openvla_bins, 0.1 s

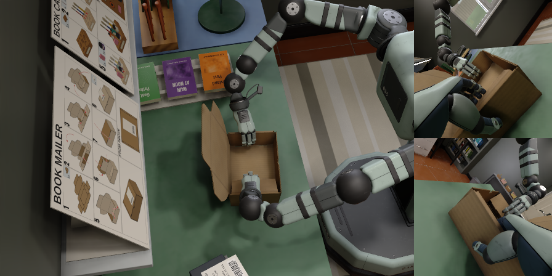R 143 6 1941, 10 68 72, 23 69 -68, 2, tips 15 36 101, 18 51 105, 4 49 104, -10 47 101. L 146 167 1803, 7 36 93, 1 93 -36, 52, tips 13 -10 104, 18 -74 105, 3 -75 105, -10 -71 102. Base. Camera 1653, -7 -55 -83

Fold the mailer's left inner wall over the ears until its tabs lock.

128 128 128 128 128 128 0 128 128 128 128 128 128 128 128 128 128 128 128 128 131 130 121 128 129 134 128 127 128 128 129 128 128 129 128 128 128 128 128 128 128
